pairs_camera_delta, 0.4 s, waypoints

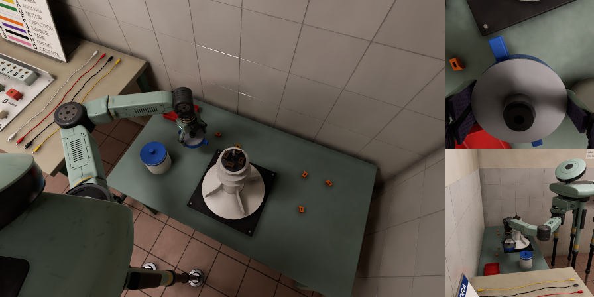R -129 -51 1070, 3 48 88, -71 63 -31, 98. Base. Camera 1029, -3 -47 -88

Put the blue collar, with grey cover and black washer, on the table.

position x=-2 y=+25 z=+55 rotation rx=+0.1 ry=+0.1 rz=+0.0 grip=-10
